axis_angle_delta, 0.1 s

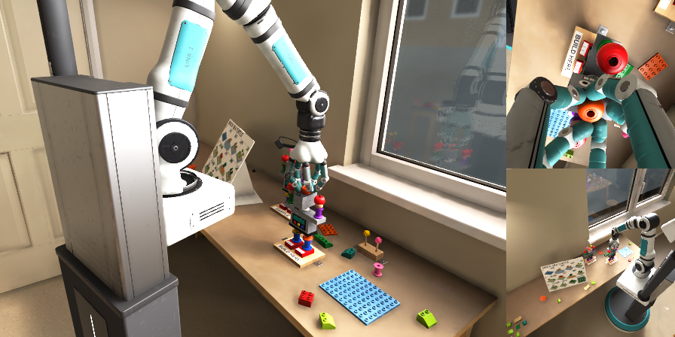R 432 -137 219, 0 0 -100, 68 -74 -1, 29, tips 0 -22 145, 16 -17 143, 20 13 145, -3 22 143, -15 12 138. Base. Camera -359 -613 619, 71 61 -35, 66 -75 1

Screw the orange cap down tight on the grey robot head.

position: 0.1 -0.1 0.1; rotation: 0.12 -0.01 -0.99 0.1; gripper: 4.6; thumb: 0.0 -1.1 0.1; index: 1.2 0.4 0.3; middle: 0.1 1.1 0.2; ring: -1.1 0.8 0.3; little: -1.8 -1.9 0.8
base: 0.0 0.0 0.0
